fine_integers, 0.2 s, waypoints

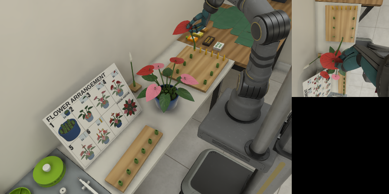R 407 -107 398, 64 61 -46, -25 -40 -88, 0, tips 13 33 104, 18 43 105, 4 44 103. Base. Camera -40 738 980, 45 -51 -74, -79 -60 -7
40705,-10689,39779,-19747,7132,-5723,0,1256,3297,10383,1755,4301,10467,404,4366,10315,0,0,0

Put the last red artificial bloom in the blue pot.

36845,-4565,40714,-20772,3597,-2910,0,1327,3951,10153,1716,3885,10297,409,4168,10216,-2,3,0
